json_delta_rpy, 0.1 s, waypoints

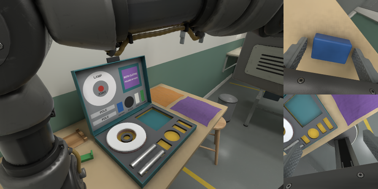R 455 36 460, 0 0 -100, 0 -100 0, 110. L 78 636 22, 0 1 -100, -82 57 0, 81. Base. Camera -101 573 546, 80 -39 -47, -43 -90 2

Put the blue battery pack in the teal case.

{"right": {"position": {"x": 0.5, "y": 0.0, "z": -0.3}}, "left": {"position": {"x": 0.2, "y": 0.0, "z": 0.7}, "rotation": {"roll": -0.5, "pitch": 0.2, "yaw": -0.2}, "grip": 0.66}}
